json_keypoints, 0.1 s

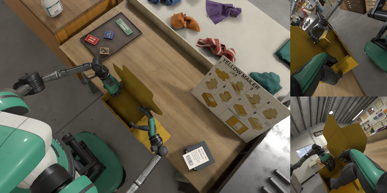R 440 -81 103, -30 94 -17, 87 34 37, 70, tips 17 5 123, 21 91 125, 4 91 125, -12 91 122, -20 83 109. L 446 124 46, 1 7 -100, 0 100 7, 4, tips 16 -39 122, 20 -57 124, 4 -58 124, -12 -59 121, -28 -59 109. Base. Camera 243 -272 1183, 27 21 -94, 71 -70 5
{"right": {"points": [475.5, -194.0, 123.7, 401.0, -96.4, 86.7, 479.3, -65.8, 119.7], "thumb": [16.8, 5.3, 122.9], "index": [20.9, 90.5, 125.1], "middle": [3.7, 90.8, 125.1], "ring": [-12.3, 90.6, 121.9], "little": [-20.0, 83.0, 109.2]}, "left": {"points": [445.2, 114.7, 165.3, 445.8, 135.5, 46.5, 445.9, 111.8, 44.8], "thumb": [15.9, -38.9, 122.1], "index": [20.3, -57.3, 123.8], "middle": [4.3, -58.1, 123.7], "ring": [-12.0, -58.9, 120.7], "little": [-27.8, -59.3, 109.4]}, "base": [0.0, 0.0, 0.000]}

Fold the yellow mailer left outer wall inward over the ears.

{"right": {"points": [466.2, -212.9, 145.6, 396.0, -111.8, 116.6, 468.5, -86.9, 136.4], "thumb": [14.8, 15.1, 124.9], "index": [20.9, 82.4, 126.1], "middle": [3.7, 86.8, 125.1], "ring": [-12.3, 90.4, 121.9], "little": [-27.9, 91.2, 108.3]}, "left": {"points": [446.4, 101.8, 150.0, 446.6, 129.4, 32.8, 446.6, 109.7, 29.8], "thumb": [20.0, -66.8, 108.0], "index": [19.9, -43.1, 117.9], "middle": [4.4, -52.4, 121.3], "ring": [-11.9, -57.5, 120.3], "little": [-27.7, -59.9, 109.4]}}
